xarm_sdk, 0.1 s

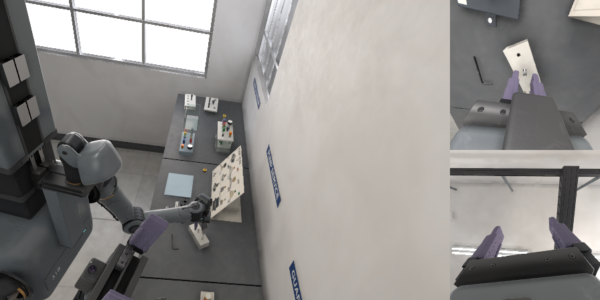R 411 -249 1069, 38 0 92, 3 100 -2, 94. L 417 532 86, 0 0 -100, 98 18 0, 26. Base. Camera 487 -424 1398, -2 79 -62, 97 16 17
right.set_servo_cartesian([410.7, -249.1, 1069.1, -1.0, 22.6, -2.3])
right.set_gripper_position(850)
left.set_servo_cartesian([417.0, 532.1, 86.0, 179.9, 0.0, 100.2])
left.set_gripper_position(238)
base.move(0.0, 0.0, 0.0)

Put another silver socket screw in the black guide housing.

left.set_servo_cartesian([417.0, 532.1, 84.0, 180.0, 0.0, 100.2])
